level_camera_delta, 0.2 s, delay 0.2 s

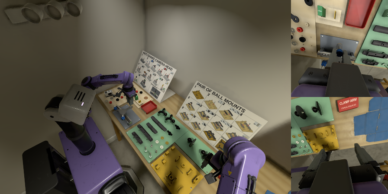R 261 583 152, 0 100 0, 61 0 -79, 94. L -123 693 656, -1 100 0, 61 0 -79, 21. Base. Camera 811, -1 70 71, 100 2 0

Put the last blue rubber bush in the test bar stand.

R500500500 L500512500500500500496
